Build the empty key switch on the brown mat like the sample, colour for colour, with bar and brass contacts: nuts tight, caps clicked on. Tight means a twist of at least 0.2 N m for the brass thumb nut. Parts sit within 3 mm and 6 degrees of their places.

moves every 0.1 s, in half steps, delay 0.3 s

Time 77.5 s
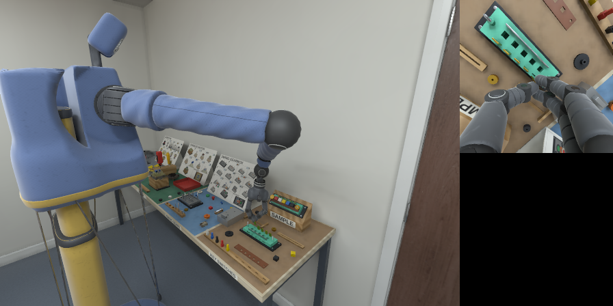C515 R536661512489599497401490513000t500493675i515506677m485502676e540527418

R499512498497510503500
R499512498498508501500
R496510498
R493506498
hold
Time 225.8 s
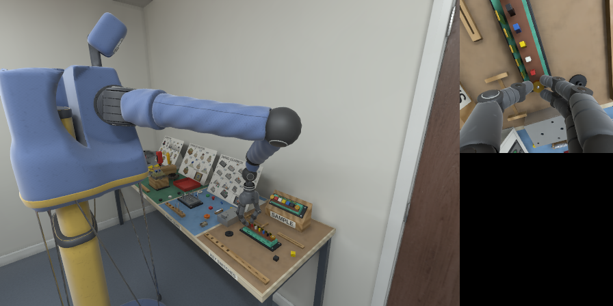C515 R528665512500600500405500467013t500482676i515516678m485519678e540525419

Rt500492500i500508500m500505500
Rt500495500
hold
hold
R497494500500480500500i500500501
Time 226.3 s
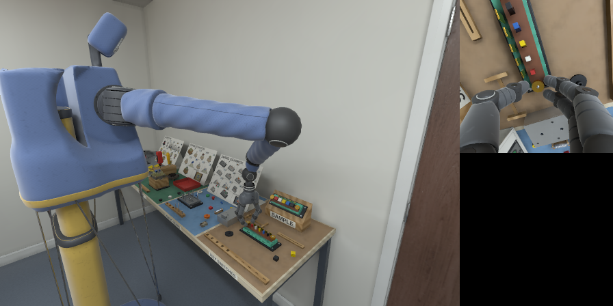C515 R528666512500600500406500467028t500474676i515524678m485525678e540525419

R497490503500446500500
R497488503500422500500i500499500
R497486503500414500500e502486506
R499484517502436499500e506482519
R498480541502478499500e510488536
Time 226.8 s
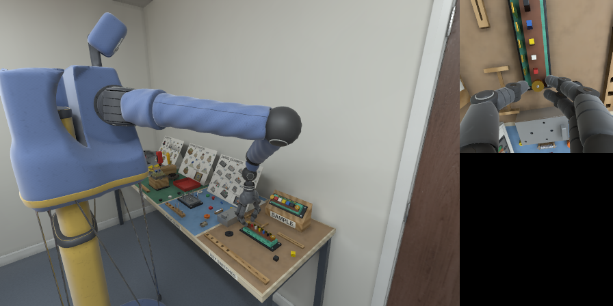C515 R527665512499600500418499443030t500473676i515526678m485526678e540524419

R497486558500508500500e513500552
R498500565499516498500e512516561
R487514546499514498500e508522546
R468520512e503514516
R469514485
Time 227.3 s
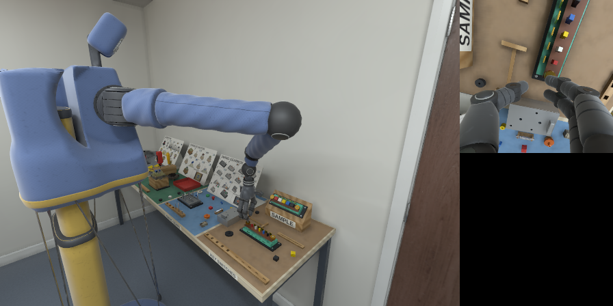C515 R528662522500600500439500421030t500473676i515526678m485526678e542521427

R488504474
R506498479
R517498496
R524498506
R528498508
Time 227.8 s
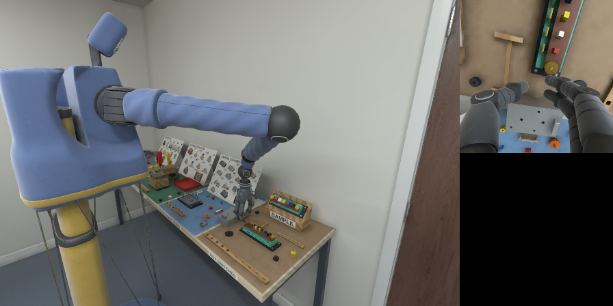C515 R524666522500600500436500423030t500473676i515525678m485526678e543524432

R522500510
R507500515i500495500
R488500510i500496500
R467498499i500499500
R466494487
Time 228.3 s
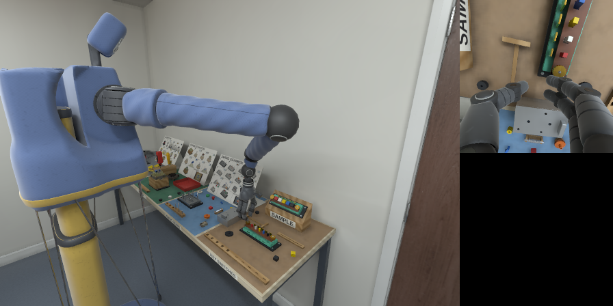C515 R528665525500600500435499424030t500473676i515526678m485526678e543524432

R483494477i500501500
R506496482
R519498494
R524498506
R528500508
